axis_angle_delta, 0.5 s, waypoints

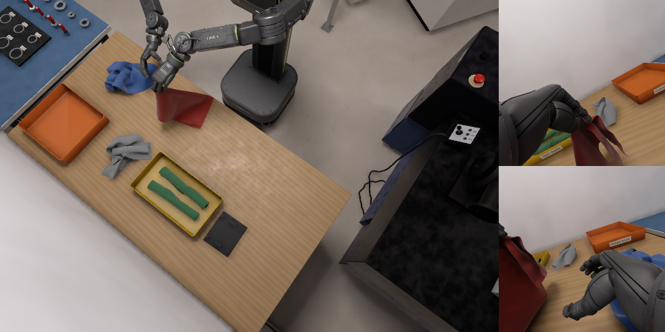R 582 -176 946, 42 73 -53, 87 -50 0, 65, tips 13 1 104, 18 78 105, 3 78 105, -11 79 102, -22 76 91. L 666 -58 1060, 33 -26 -91, -94 0 -34, 0, tips 5 -40 102, 18 -38 104, 4 -52 104, -10 -47 102, -23 -42 92. Base. Camera 998 574 2095, -24 -16 -96, -55 84 0

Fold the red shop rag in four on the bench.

right gripper: 6.5; thumb: 0.0 0.0 0.0; index: 0.0 0.0 0.0; middle: 0.0 -0.1 0.0; ring: 0.0 -0.1 0.0; little: 0.0 0.3 -0.1
left position: 0.0 0.0 0.0; thumb: 1.3 -3.2 -2.2; index: -0.3 1.9 -1.1; middle: 0.0 0.9 -0.5; ring: 0.0 0.4 -0.2; little: 0.0 -0.1 0.0
base: 0.0 0.0 0.0
